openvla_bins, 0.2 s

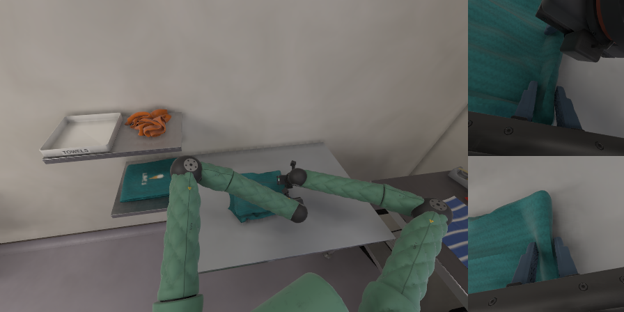R 269 147 1225, -17 22 96, 99 1 17, 26. L 279 231 1134, 4 -6 100, 97 -22 -5, 26. Base. Camera 966, 2 -74 -67

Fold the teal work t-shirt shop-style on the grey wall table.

137 127 129 128 128 128 73 137 127 128 128 128 128 73 128 128 128
